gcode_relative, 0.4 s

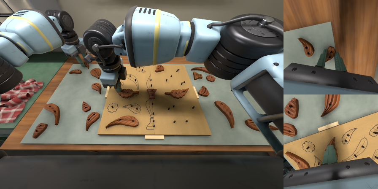R 477 101 56, 1 0 -100, 99 -10 1, 0. L 696 338 28, 0 0 -100, 91 -42 0, 26. Base. Head 0 55. Camera 218 0 382, 58 0 -82, 0 -100 0

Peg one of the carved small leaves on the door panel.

T1 G91 G1 X0.9 Y1.5 Z11.6 A0.2 B-0.3 C-0.1 S5.0
T2 G91 G1 X0.0 Y0.0 Z0.0 A0.0 B0.0 C0.0 S0.0
